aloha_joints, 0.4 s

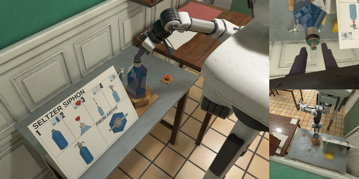R joints 75 92 -58 137 -86 85 -140, 632 3 1064, 50 21 -84, -40 92 -1, 32. Torso joints 603. Base. Camera 72 531 1632, 52 -46 -72, -67 -74 -1
[1.309, 1.612, -1.010, 2.387, -1.501, 1.485, -2.438, 0.29, 0.603, 0.000, 0.000, 0.000]

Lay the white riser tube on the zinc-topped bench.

[1.302, 1.601, -1.046, 2.389, -1.538, 1.469, -2.437, 0.29, 0.603, 0.000, 0.000, 0.000]
